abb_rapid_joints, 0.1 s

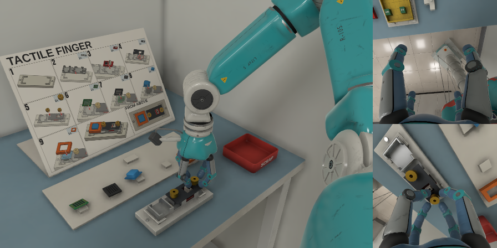R joints 8 123 -44 121 -72 44 -47, 251 -543 52, 0 0 -100, -54 -84 0, 27, tips 0 -20 123, 20 0 123, 0 20 123, -20 0 123. L joints 106 18 -66 74 -77 100 -9, 416 -50 260, 0 0 -100, 0 -100 0, 126, tips 0 73 123, 73 0 123, 0 -73 123, -73 0 123. Torso joints 472. Camera 208 36 536, 10 -85 -51, -99 -14 4
T_ROB_R: MoveAbsJ [7.5,123.3,-44.4,121.1,-72.3,44.3,-47.4], vmax, fine, tool0;
T_ROB_R: g_MoveTo 26.7;
T_ROB_R: Set_thumb [0.0,-19.9,122.8];
T_ROB_R: Set_index [20.0,0.0,123.2];
T_ROB_R: Set_middle [0.0,20.2,123.1];
T_ROB_R: Set_ring [-20.2,0.0,122.9];
T_ROB_L: MoveAbsJ [106.4,18.0,-65.9,74.4,-77.1,100.2,-9.4], vmax, fine, tool0;
T_ROB_L: g_MoveTo 126.1;
T_ROB_L: Set_thumb [0.0,72.7,123.1];
T_ROB_L: Set_index [72.8,0.0,123.1];
T_ROB_L: Set_middle [0.0,-72.8,123.1];
T_ROB_L: Set_ring [-72.8,0.0,123.1];
Set_torso [471.6];

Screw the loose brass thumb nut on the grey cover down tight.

T_ROB_R: MoveAbsJ [9.6,123.2,-46.3,121.6,-73.5,44.2,-73.0], vmax, fine, tool0;
T_ROB_R: g_MoveTo 26.9;
T_ROB_R: Set_thumb [0.0,-20.0,122.9];
T_ROB_R: Set_index [19.5,0.0,123.0];
T_ROB_R: Set_middle [0.0,20.8,123.4];
T_ROB_R: Set_ring [-19.8,0.0,122.6];
